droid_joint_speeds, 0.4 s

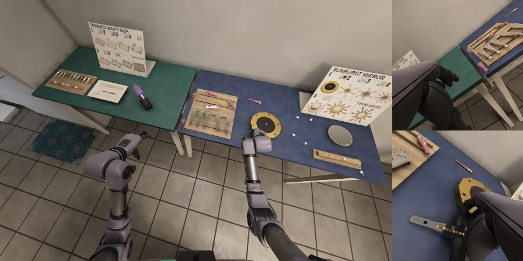R joints 6 5 88 -14 -62 32, 513 -353 -3, 0 0 -100, 88 -47 0, 10, tips 14 28 108, 22 62 109, 5 44 66, -12 41 58, -27 38 54. L joints -9 11 139 17 -84 -4, 409 260 171, 13 -4 -99, -96 26 -14, 96, tips 15 12 123, 26 -105 124, 5 -106 125, -16 -106 122, -40 -102 103. Torso joints 634. Base. Head 0 66. Camera 220 0 786, 41 0 -91, 0 -100 0

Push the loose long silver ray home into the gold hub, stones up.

[0.02, 0.03, 0.32, 0.06, -0.34, -0.09, 1.00, 0.000, 0.000, 0.000, 0.000, 0.000, 0.000, 0.000, 0.003, -0.006, 0.000, 0.003, -0.004, 0.000, 0.003, -0.003, 0.00, 0.00, 0.00, 0.00, 0.00, 0.00, 0.00, 0.000, 0.000, 0.000, 0.000, 0.000, 0.000, 0.000, 0.000, 0.000, 0.000, 0.000, 0.000, 0.000, 0.000, 0.000, 0.000, 0.000, 0.000, 0.000, 0.00, 0.00]
